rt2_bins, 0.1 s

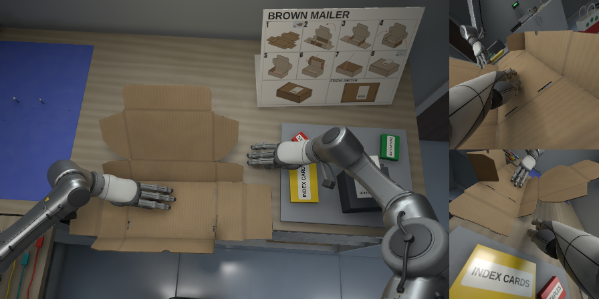R 679 -279 880, -3 -9 -100, 19 98 -9, 38, tips 30 105 101, 29 155 104, 5 162 115, -19 156 105. L 561 153 840, 1 -8 -100, 0 100 -8, 39, tips 31 -105 100, 29 -154 105, 5 -166 110, -19 -156 105. Base. Camera 378 -117 1882, 33 2 -94, 6 -100 0

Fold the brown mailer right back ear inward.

0 124 137 126 128 128 128 161 128 128 128 128 128 128 128 128 128 128 128 128 128 128 128 128 128 128 168 128 128 128 128 128 128 128 128 128 128 128 128 128 128 128
